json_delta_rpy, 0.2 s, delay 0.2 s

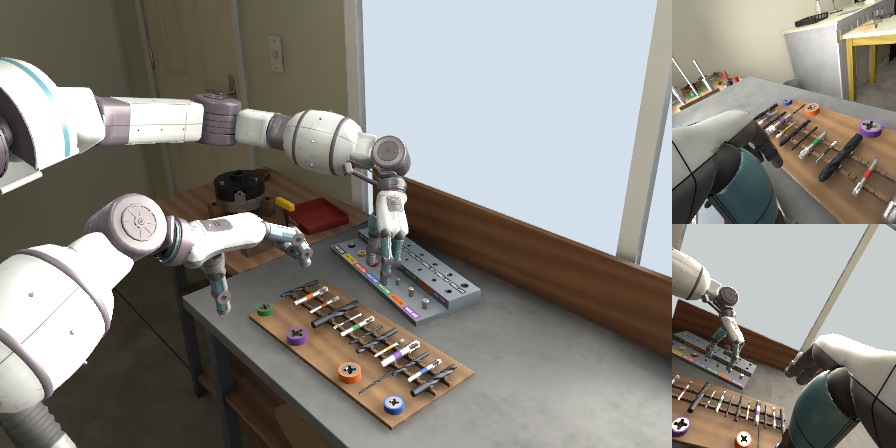R 578 162 282, 12 38 -92, 58 72 37, 119, tips 21 -14 152, 30 130 154, 6 130 154. L 615 564 90, -16 -21 -97, -63 77 -6, 52, tips 22 -8 153, 22 -106 155, 9 -54 93. Base. Camera 1068 -556 790, -40 81 -44, 91 42 -5

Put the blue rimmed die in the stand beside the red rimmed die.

{"left": {"position": {"x": 25.0, "y": -51.0, "z": 2.2}, "rotation": {"roll": 1.8, "pitch": 0.9, "yaw": 6.0}, "grip": 0.25, "thumb": {"thumb_x": -0.1, "thumb_y": -6.0, "thumb_z": 0.0}, "index": {"index_x": 0.0, "index_y": 0.8, "index_z": 0.1}}}
